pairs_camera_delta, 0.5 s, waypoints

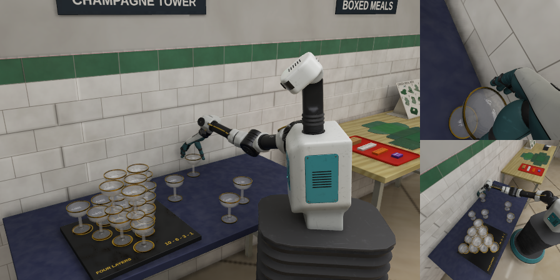R -92 89 1913, 0 94 33, -96 -10 26, 96, tips 15 -12 123, 21 106 124, 4 105 125, -12 106 122, -28 100 104. Base. Camera 825, 0 -94 -33

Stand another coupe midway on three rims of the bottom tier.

position x=+0 y=+4 z=+1 rotation rx=-0.3 ry=+0.6 rz=+0.0 grip=-38 thumb thumb_x=+1 thumb_y=+38 thumb_z=+2 index index_x=+0 index_y=-21 index_z=+4 middle middle_x=+0 middle_y=-12 middle_z=+0 ring ring_x=+0 ring_y=-10 ring_z=+0 little little_x=+0 little_y=-4 little_z=+2 | base forward=+0 left=+0 turn_left=+0.0
